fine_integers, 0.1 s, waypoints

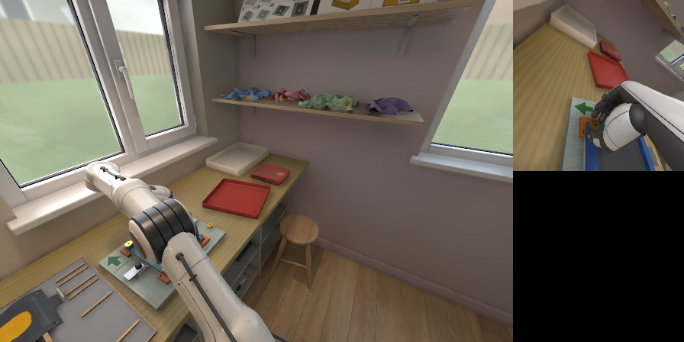R 756 -48 867, -1 0 -100, -11 -99 0, 28, tips 22 41 177, 34 91 178, 9 91 178, -14 57 94, -31 56 84. Base. Camera 9 95 1452, 64 -59 -49, -68 -73 0
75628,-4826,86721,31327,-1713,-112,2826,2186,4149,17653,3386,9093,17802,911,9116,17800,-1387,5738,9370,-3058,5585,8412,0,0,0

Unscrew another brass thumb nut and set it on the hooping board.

75630,-4789,86725,31332,-1676,-28,1949,2137,4392,17668,3385,8462,17802,911,8481,17801,-1388,5734,9303,-2993,5595,8387,38,-46,2
